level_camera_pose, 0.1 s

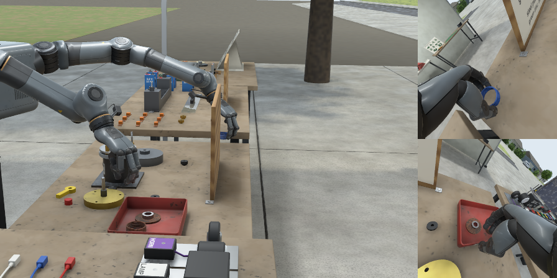R -218 479 1342, 0 100 0, 77 -1 -64, 30, tips 17 23 123, 26 70 124, 6 70 124, -13 40 67. L 64 538 2009, 0 100 0, -79 0 62, 43, tips 16 -15 123, 26 -76 125, 6 -74 124, -13 -42 56. Base. Camera 591, 0 27 96, 100 -1 0
R445620585500600500577499436030t500500500i500500500m500500500r500500500 L516634752500600500421500562043t500500500i500500500m500500500r500500500 B500500500

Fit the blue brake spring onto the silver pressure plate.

Rr500500499 L511624747500600500424500565028t501482497i499509498m500509498
